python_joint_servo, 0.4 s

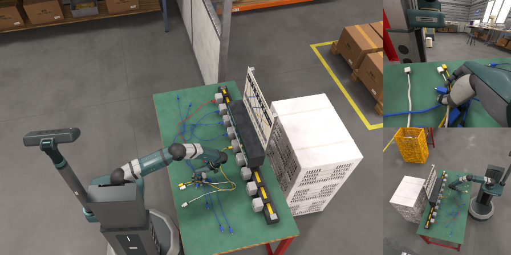R joints 72 69 65 96 -129, 159 -426 18, -56 22 -80, 36 93 0, 17, tips 15 25 125, 15 69 125, 7 43 74. Torso joints 628. Base. Camera -798 -381 1874, 60 -1 -80, -5 -100 -2
arm.servo_j([1.261, 1.212, 1.135, 1.680, -2.244])
arm.gripper.move(0.017)
arm.move_thumb(0.015, 0.025, 0.125)
arm.move_index(0.015, 0.069, 0.125)
arm.move_middle(0.007, 0.043, 0.074)
torso.move(0.628)
base.move(0.000, 0.000, 0.000)

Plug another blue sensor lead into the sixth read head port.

arm.servo_j([1.261, 1.224, 1.126, 1.676, -2.244])
arm.gripper.move(0.016)
arm.move_middle(0.007, 0.044, 0.074)
